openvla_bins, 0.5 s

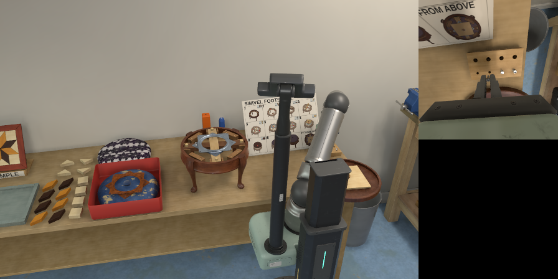R 615 27 2062, 4 85 53, 99 -10 9, 8. Base. Camera 1224, -5 -84 -53

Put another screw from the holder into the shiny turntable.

61 105 83 128 127 127 0 128 128 128
